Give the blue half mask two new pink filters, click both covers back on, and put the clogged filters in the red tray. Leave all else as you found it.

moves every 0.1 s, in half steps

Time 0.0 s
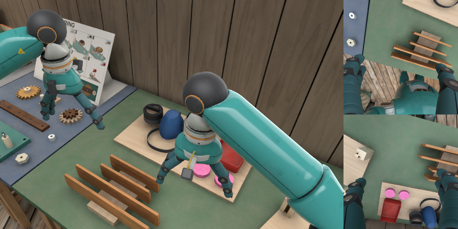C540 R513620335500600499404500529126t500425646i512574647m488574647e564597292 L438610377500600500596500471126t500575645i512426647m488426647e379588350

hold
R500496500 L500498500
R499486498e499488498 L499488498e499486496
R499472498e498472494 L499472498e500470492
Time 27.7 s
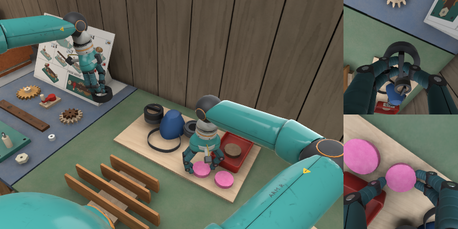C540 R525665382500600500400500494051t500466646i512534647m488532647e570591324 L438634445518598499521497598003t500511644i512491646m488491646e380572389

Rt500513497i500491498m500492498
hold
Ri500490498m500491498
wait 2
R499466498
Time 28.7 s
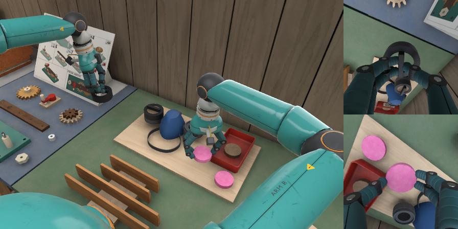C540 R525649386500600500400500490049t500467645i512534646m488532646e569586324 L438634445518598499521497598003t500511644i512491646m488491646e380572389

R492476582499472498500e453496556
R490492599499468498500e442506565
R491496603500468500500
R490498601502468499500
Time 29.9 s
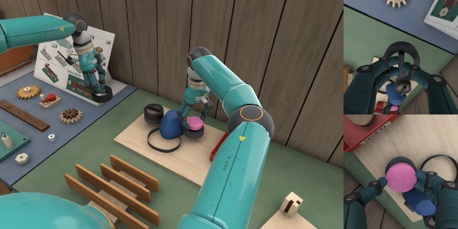C540 R521651421500600500412500453049t500467645i512534646m488532646e542592349 L438634445518598499521497598003t500511644i512491646m488491646e380571389

R499512506
R498516504
R501514502t500509498i500492499m500493499
R500508500t500503500i500497500m500498500
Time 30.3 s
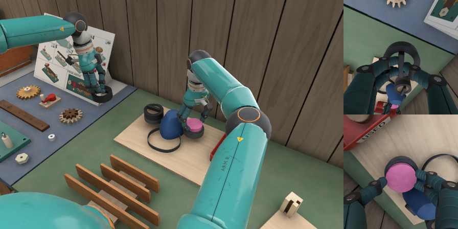C540 R521655422500600500412500453049t500467645i512534647m488532646e541594350 L438634445518598499521497598003t500511644i512491646m488491646e380572389

R500504500t500499500i500501500m500501500
Rt500498500i500502500m500502500
R500500500t500497500i500503500m500503500
Rt500496500i500504500m500505500
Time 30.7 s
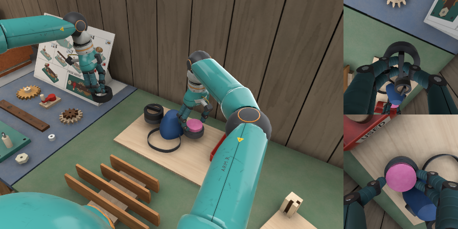C540 R521655422500600500412500453055t500464646i512536647m488534647e541594350 L438634445518598499521497598003t500511644i512491646m488491646e380572389

Rt500494500i500505500m500507500
Rm500505500
hold
hold
Rm500501500
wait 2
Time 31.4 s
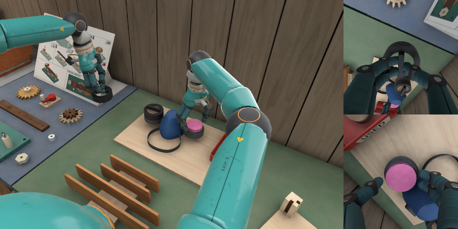C540 R521655422500600500412500453065t500458646i512540647m488540646e541594350 L438634445518598499521497598003t500511644i512491646m488491646e380572389

R500468500
R497438500500498500500t500496500i500504500m500504500e493464498
R490432500503496503500t500489500i500511500m500511500e495460497
R481448502505492506500t500490500
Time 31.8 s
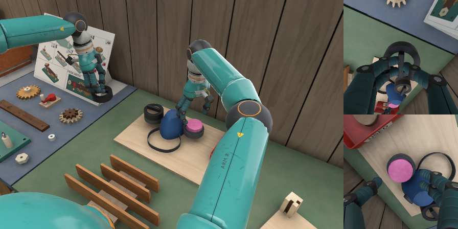C540 R520645422499600501413500452072t500455646i512544647m488544647e540589349 L438634445518598499521497598003t500511644i512491646m488491646e380572389

R471466506511484514500
R464484506517478517500
R459496507518474519500
R455500508519474520500
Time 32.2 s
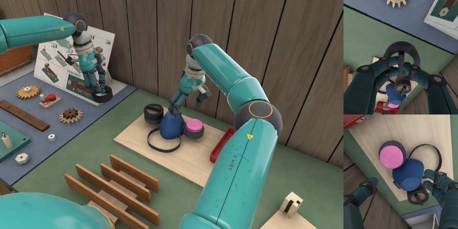C540 R513640424487599511421496439086t500448646i512551647m488551647e545588347 L438634445518598499521497598003t500511644i512491646m488491646e380572389

R454502510519474520500
R455502508519474520500
R455500508519474520500
R456500510519476520500
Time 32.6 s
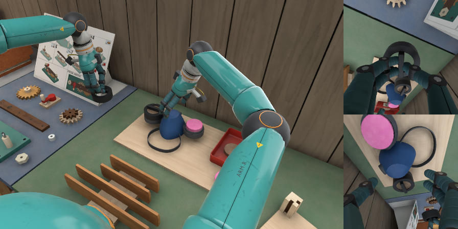C540 R502640426469593520435495424086t500448646i512551647m488551647e549593345 L438634445518598499521497598003t500511644i512491646m488491646e380572389

R456502510518474519500e507522496
R454502510518474519500e504522499
R454502510519474520500
R458504509518476519500
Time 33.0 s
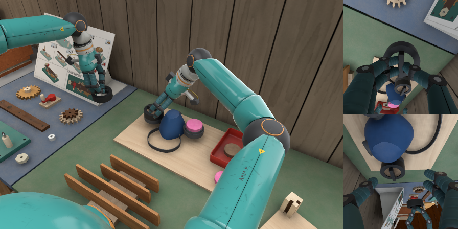C540 R492640428452584525451498413086t500448646i512551647m488551647e550598345 L438634445518598499521497598003t500511644i512491646m488491646e380572389

R474500506510486512500
R491500502504496505500
hold
R502500499500500500500
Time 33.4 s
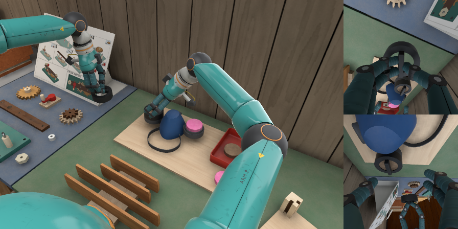C540 R488640429446580527456500410086t500448646i512551647m488551647e550601345 L438634445518598499521497598003t500511644i512491646m488491646e380572389

R500500500 B500500499
B500498490
B501495473
B502492456
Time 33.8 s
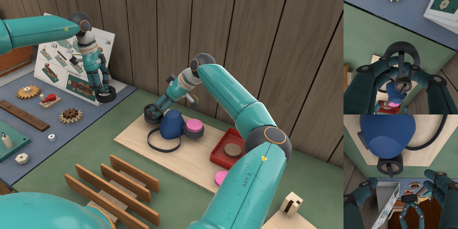C540 R494640427447580528453500411086t500448646i512551647m488551647e553601341 L444634445518598499524497597003t500511644i512491646m488491646e385572391

B502490444
B502490438
B502490439
B502491448
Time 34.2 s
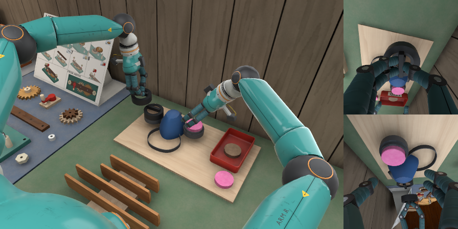C540 R524640415453580537438500421086t500448646i512551647m488551647e566601320 L478634442517598496541497591003t500511644i512491646m488491646e410572399

Lt500465477i500533479m500535476 B502494463
B501497482
hold
hold
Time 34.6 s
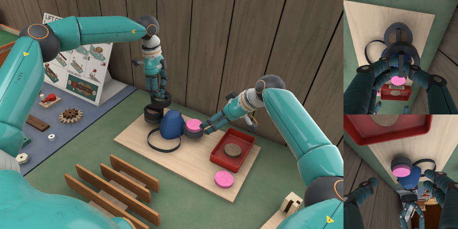C540 R535640409455580540433500426086t500448646i512551647m488551647e571601311 L492634439517598494547497588003t500511644i512491646m488491646e420572401

hold
hold
R493518507
R481534516
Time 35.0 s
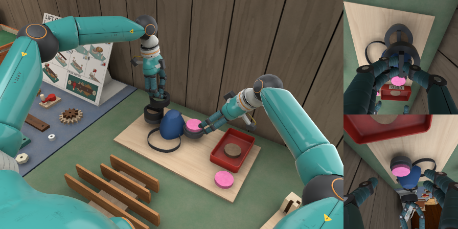C540 R534641410455580540433500425086t500448646i512551647m488551647e570602312 L491634439517598495547497588003t500511644i512491646m488491646e419572401

R478542521
R479540520
R482540519
R482536519
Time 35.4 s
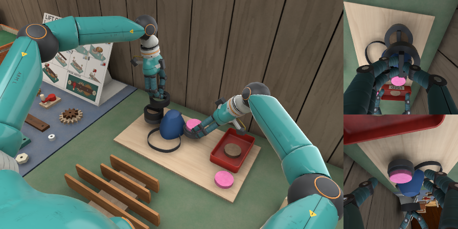C540 R530650414455580540433500425086t500448646i512551647m488551647e566607316 L491634439517598495547497588003t500511644i512491646m488491646e420572401

R488524511
hold
R500500500
hold
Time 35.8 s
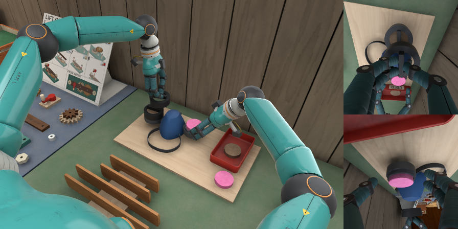C540 R528653416455580540433500426086t500448646i512551647m488551647e565608318 L491634439517598495547497588003t500511644i512491646m488491646e420572401

R498502503t500503500i500497500m500497500
R488512511t500508500i500496500m500495500
R480524518t500503500i500497500m500497500
R479532520t500507500i500495500m500495500
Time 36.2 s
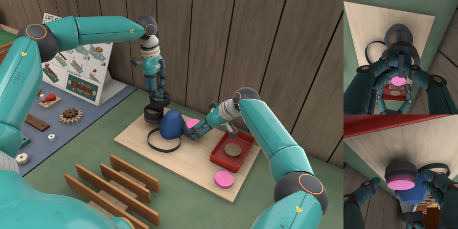C540 R525656418455580540433500426078t500453646i512548647m488547646e562610320 L491634439517598495547497588003t500511644i512491646m488491646e420572401

R480530518t500498500i500500499m500501500
R484526513i500501500m500501500
R489520509t500499500i500496500m500496500 L504500498
R494512505t500503500i500494500 L520500489
